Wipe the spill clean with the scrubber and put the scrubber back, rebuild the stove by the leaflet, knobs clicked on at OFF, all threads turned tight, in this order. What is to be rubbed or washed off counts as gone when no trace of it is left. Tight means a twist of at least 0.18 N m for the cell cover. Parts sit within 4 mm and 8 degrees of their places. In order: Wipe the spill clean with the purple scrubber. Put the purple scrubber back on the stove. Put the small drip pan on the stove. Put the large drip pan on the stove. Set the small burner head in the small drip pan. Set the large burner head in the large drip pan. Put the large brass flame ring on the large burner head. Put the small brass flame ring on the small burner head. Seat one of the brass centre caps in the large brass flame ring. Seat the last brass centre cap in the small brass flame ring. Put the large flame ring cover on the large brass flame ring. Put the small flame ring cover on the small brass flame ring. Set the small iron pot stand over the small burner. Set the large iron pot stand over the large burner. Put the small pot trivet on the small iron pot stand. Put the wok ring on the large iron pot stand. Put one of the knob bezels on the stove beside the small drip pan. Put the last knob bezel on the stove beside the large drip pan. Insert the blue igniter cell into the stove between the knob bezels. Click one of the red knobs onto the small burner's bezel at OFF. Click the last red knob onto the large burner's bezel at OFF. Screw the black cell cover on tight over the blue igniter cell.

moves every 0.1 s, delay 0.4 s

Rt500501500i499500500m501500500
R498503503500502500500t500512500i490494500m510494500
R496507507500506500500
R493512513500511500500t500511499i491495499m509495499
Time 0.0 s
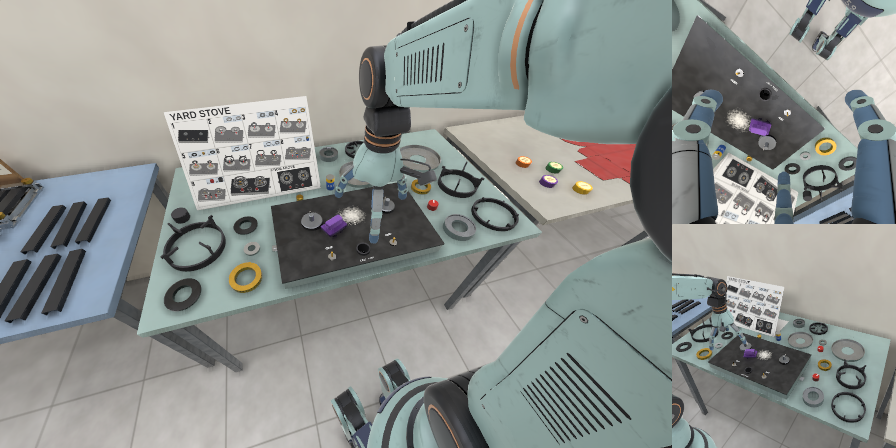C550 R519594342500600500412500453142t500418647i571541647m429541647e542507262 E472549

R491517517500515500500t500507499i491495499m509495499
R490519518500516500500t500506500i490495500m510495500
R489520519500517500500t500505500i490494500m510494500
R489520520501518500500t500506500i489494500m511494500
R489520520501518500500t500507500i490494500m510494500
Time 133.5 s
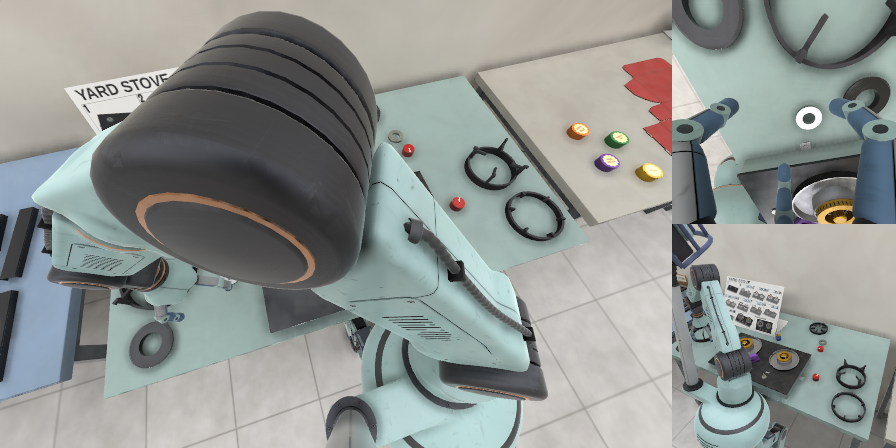C566 R421641270501600500543500590112t500436647i555532646m445532647e492525269 E483566

R463514466500497501500
R468520472499498501500
R478525481499498501500
R487526489500498501500
R495521495
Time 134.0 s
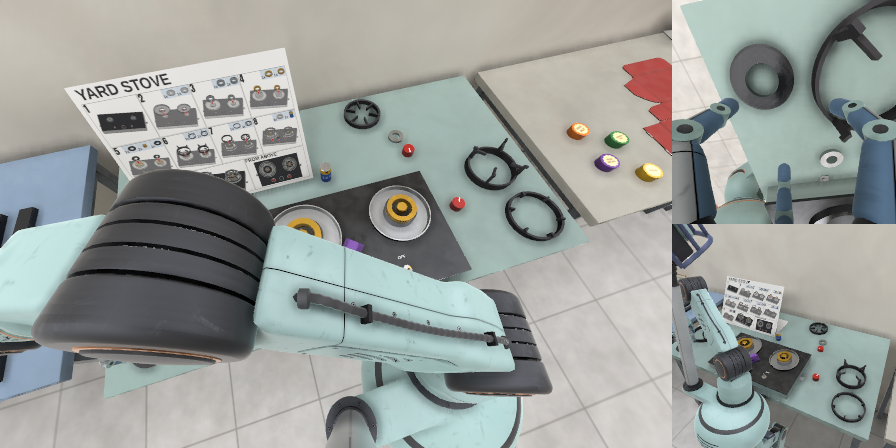C566 R399645251501600501538499593112t500436647i555532646m445532647e477539258 E483566

R499514499
R500507501
hold
hold
hold
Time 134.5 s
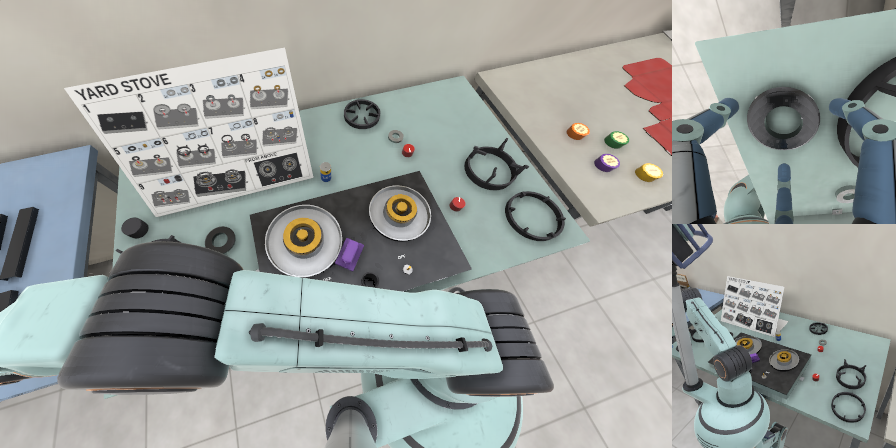C566 R391657243501600500535500594112t500436647i555532646m445532647e467554252 E483566

hold
R501501500
R501503499
R502504499499500500500
R502505499
R501506500
R500506500
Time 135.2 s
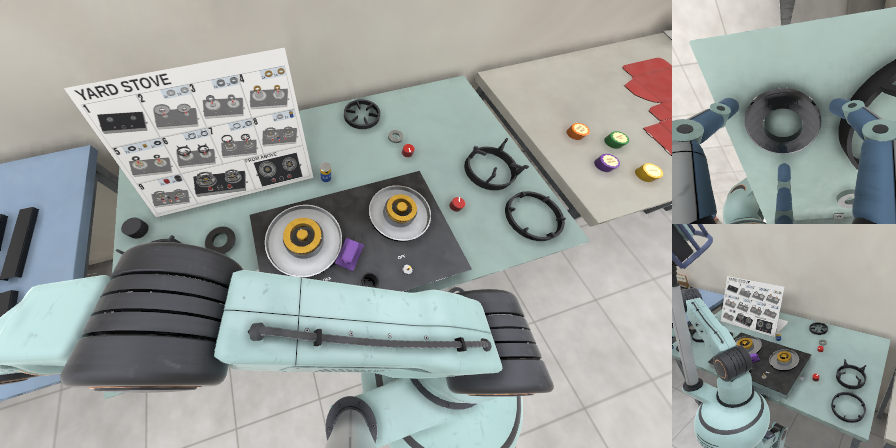C566 R391658243500600500535500594112t500436647i555532646m445532647e467555252 E483566

R500506500
R500506500
R500506500
R500506500
R500500500
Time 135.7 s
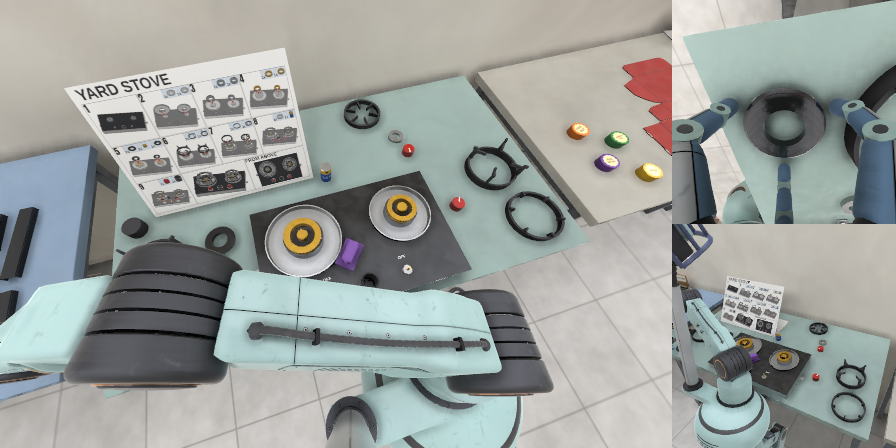C566 R391660242500600499535501594112t500436647i555532646m445532647e467556252 E483566

hold
hold
hold
hold
hold
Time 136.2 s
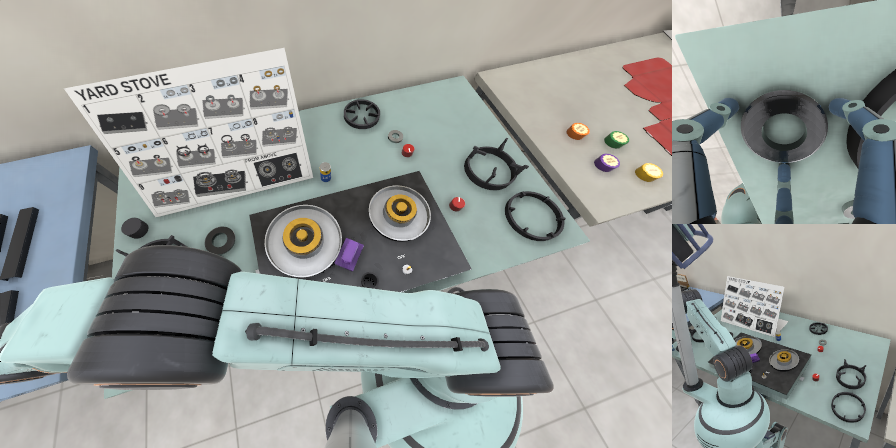C566 R391662243500600500535500594112t500436647i555532646m445532646e466557252 E483566

R500502500
R500503500
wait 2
Rt500513499i489494500m510494500
Rt500513500
Ri489493500m511494500
Rt500498500i495497500m505497500
Rt500493500i499499501m501499501
Rt500497500i493496500m506496500
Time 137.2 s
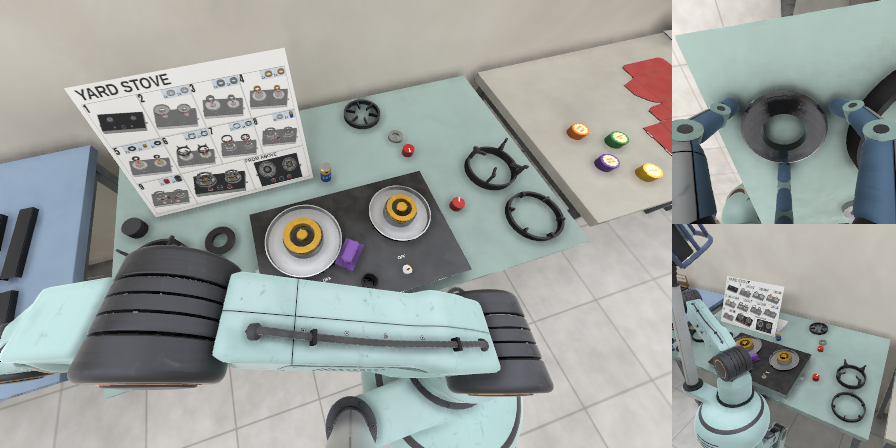C566 R391662243500600500535500594110t500438647i555532646m445532646e466557252 E483566

Rt500505500i487493500m512493500
Rt500510500i483490499m517491499
Ri484491499
Rt500511499i481490498m519490498
hold
R500501499m518491498
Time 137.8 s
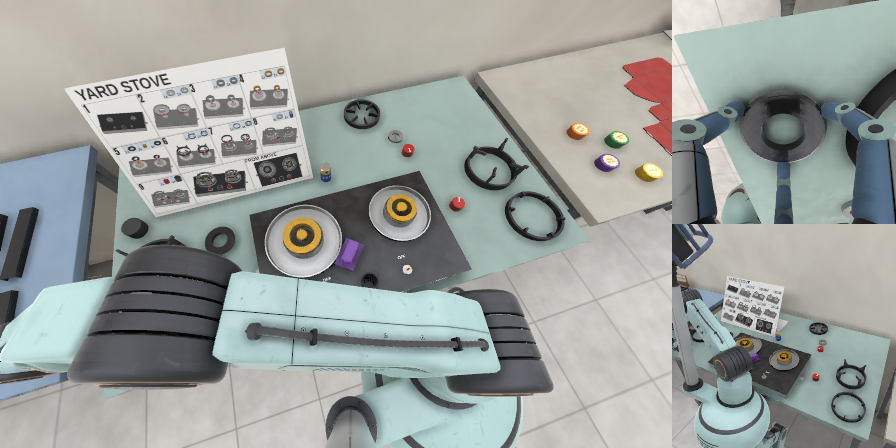C566 R391662243500600500535500594093t500444647i547526646m453526646e466557252 E483566

R500497499
R500493499i482491498
R501486501
R503479504
R507472510
R514468520
R521469529
R526476535
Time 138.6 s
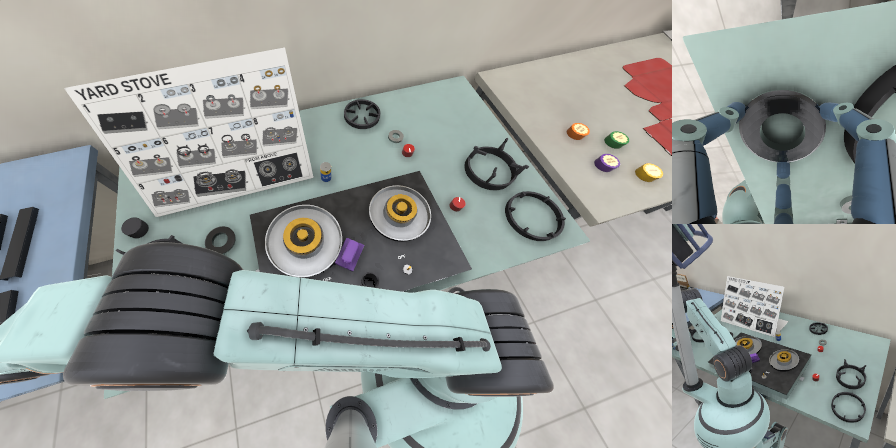C566 R391659243500600499535500594091t500445646i546526646m453526646e467555253 E483566

R528482538
R529487539
R530490539
R533492537
R536492535
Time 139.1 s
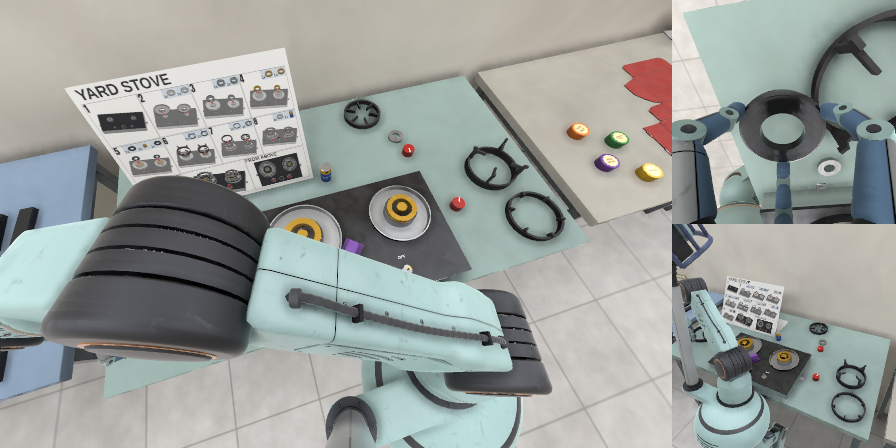C566 R400644255500600499535501594091t500445646i546526646m453526646e476540260 E483566

R537492533
R539492531
R540492529
R541492527
R542493526
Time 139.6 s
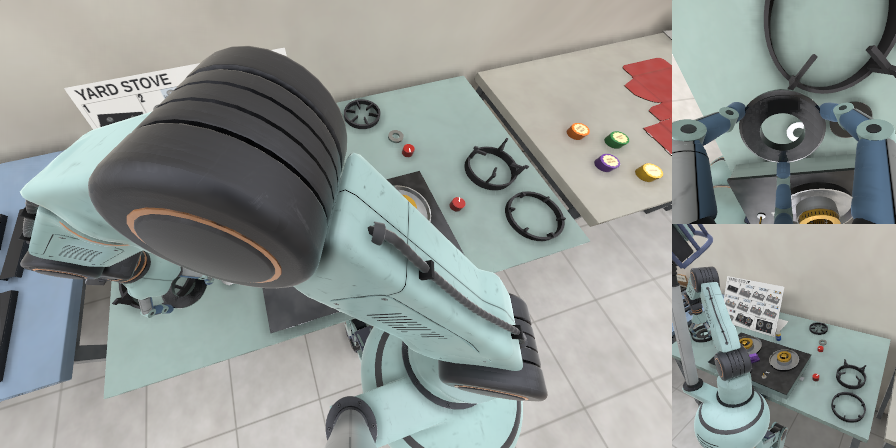C566 R417639276500600499535501594091t500445646i546526646m453526646e490528270 E483566

R544493524
R545492521
R546492519
R547493517
R546495515
